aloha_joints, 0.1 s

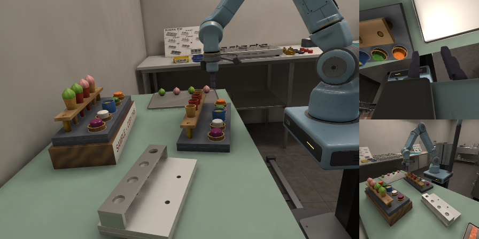R joints 43 25 32 121 -32 46 -5, 452 -124 951, -1 1 -100, -8 -100 -1, 41. Torso joints 508. Base. Camera 529 814 1186, 6 -93 -37, -100 -4 -8
[0.750, 0.439, 0.554, 2.115, -0.559, 0.796, -0.086, 0.56, 0.508, 0.000, 0.000, 0.000]

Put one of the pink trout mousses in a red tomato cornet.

[0.842, 0.482, 0.545, 2.059, -0.586, 0.814, -0.213, 0.56, 0.508, 0.000, 0.000, 0.000]
